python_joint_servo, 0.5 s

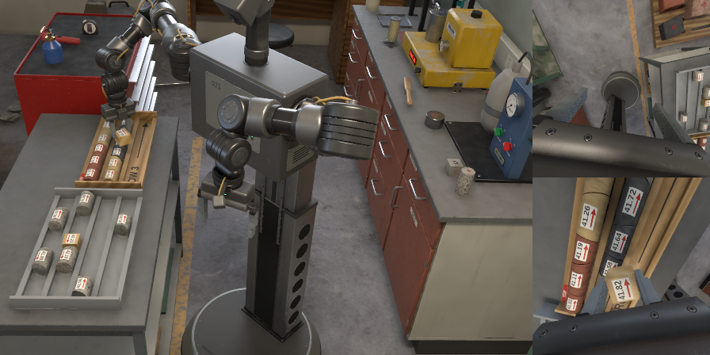R joints 83 119 -120 116 -56 -12 5, 101 -617 948, 0 0 -100, -98 21 0, 45. L joints 133 39 -111 135 -71 28 -155, 385 247 1242, 0 0 -100, 34 -94 0, 110. Torso joints 877. Base. Camera 1066 949 2128, -60 -52 -61, -69 73 5
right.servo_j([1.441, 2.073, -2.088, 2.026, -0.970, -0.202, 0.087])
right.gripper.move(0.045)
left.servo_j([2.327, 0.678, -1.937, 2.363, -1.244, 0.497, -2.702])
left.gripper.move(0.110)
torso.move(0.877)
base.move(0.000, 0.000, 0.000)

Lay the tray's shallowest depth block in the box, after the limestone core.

right.servo_j([1.436, 2.173, -2.100, 1.573, -0.930, 0.075, -0.057])
right.gripper.move(0.029)
left.servo_j([2.335, 0.679, -1.935, 2.360, -1.247, 0.507, -2.705])
torso.move(0.874)
